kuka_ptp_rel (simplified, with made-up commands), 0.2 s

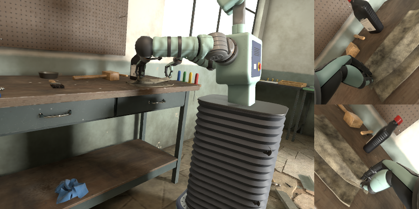R joints 67 48 -49 115 81 -117 112, 528 -125 944, 0 0 -100, 100 -9 0, 2, tips 11 33 103, 18 47 105, 3 48 105. L joints 77 57 -62 105 78 -80 77, 572 136 944, 0 0 -100, -97 25 0, 1, tips 12 -34 104, 17 -48 105, 4 -47 104. Torso joints 219. Base. Camera -262 1160 1085, 54 -81 -23, -81 -57 9

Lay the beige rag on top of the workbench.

R: PTP_REL {A1 -0.87, A2 -1.06, A3 -2.52, A4 1.21, A5 -0.98, A6 -3.02, A7 7.37}
R: GRIP(0.0)
L: PTP_REL {A1 -1.38, A2 -0.10, A3 -1.44, A4 2.35, A5 -3.05, A6 -2.55, A7 7.09}
L: GRIP(0.0)
